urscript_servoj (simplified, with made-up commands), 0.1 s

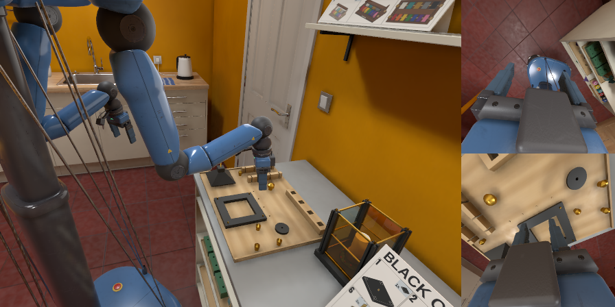R joints 23 7 102 -5 -104 28, 450 -396 124, 4 -12 -99, -80 -60 4, 43. L joints 6 -27 138 0 -99 0, 303 239 157, 20 2 -98, 10 -99 0, 94. Torso joints 831. Base. Camera -267 -736 671, 72 50 -48, 59 -80 6
right: servoj([0.4042, 0.1146, 1.7827, -0.0956, -1.8074, 0.4907])
right: rq_move(139)
left: servoj([0.1023, -0.4723, 2.4128, -0.0022, -1.7327, -0.0023])
left: rq_move(0)
set_torso([0.831])
set_base([0.000, 0.000, 0.0000])

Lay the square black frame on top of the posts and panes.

right: servoj([0.3347, 0.0587, 1.7651, -0.0488, -1.7768, 0.4358])
set_base([0.000, 0.000, 0.0002])
